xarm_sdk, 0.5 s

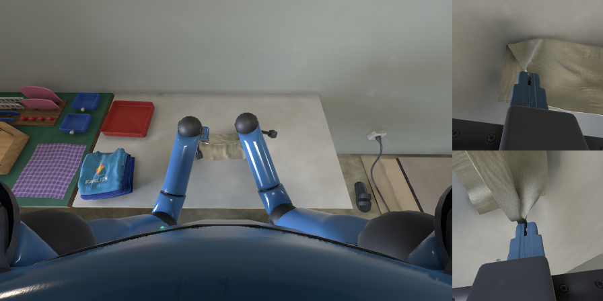R 529 -112 113, 34 -21 -92, 94 -1 35, 2. L 531 118 113, 41 0 -91, 0 -100 0, 2. Base. Camera 94 0 813, 47 0 -88, 1 -100 0
right.set_servo_cartesian([528.9, -112.3, 113.1, 159.4, 11.3, 85.3])
right.set_gripper_position(15)
left.set_servo_cartesian([530.9, 117.6, 112.5, -180.0, -24.1, -0.2])
left.set_gripper_position(22)
base.move(0.0, 0.0, 0.0)

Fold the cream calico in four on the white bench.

right.set_servo_cartesian([527.2, -113.1, 111.4, 159.9, 11.4, 84.9])
right.set_gripper_position(30)
left.set_servo_cartesian([529.1, 117.6, 111.2, -180.0, -23.9, -0.2])
left.set_gripper_position(33)
base.move(0.0, 0.1, 0.0)
